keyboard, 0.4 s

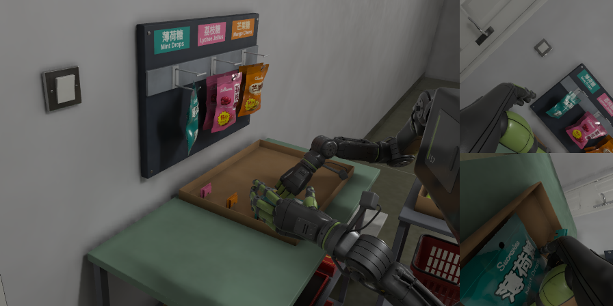R 220 681 1130, -36 90 24, -53 2 -85, 71, tips 14 -12 123, 15 103 124, 6 44 74, -10 41 66, -21 39 60. L 138 409 735, -14 -2 99, 99 10 14, 96, tips 15 12 123, 21 -106 124, 4 -106 125, -13 -107 122, -28 -104 102. Base. Camera 699, 3 41 91, 100 -6 0

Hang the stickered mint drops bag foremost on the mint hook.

R> f1 x16 thumb 0 14 2 index 0 -9 2
